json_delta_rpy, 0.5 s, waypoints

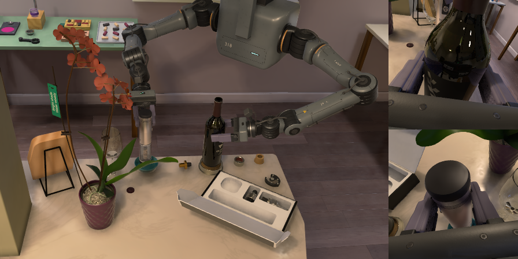R 681 -73 224, 62 63 -47, 72 -70 0, 49. L 521 134 186, 48 -85 -21, -87 -49 0, 75. Base. Camera 1656 711 1150, -69 -40 -60, -55 83 7

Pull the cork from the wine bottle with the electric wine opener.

{"right": {"position": {"x": 2.2, "y": 0.7, "z": 2.0}, "rotation": {"roll": 0.1, "pitch": -0.1, "yaw": 0.0}, "grip": 0.42}, "left": {"position": {"x": 2.7, "y": 0.8, "z": 3.3}, "rotation": {"roll": 0.2, "pitch": 0.0, "yaw": 0.0}, "grip": 0.58}, "base": {"forward": 0.2, "left": 0.1, "turn_left": 0.0}}
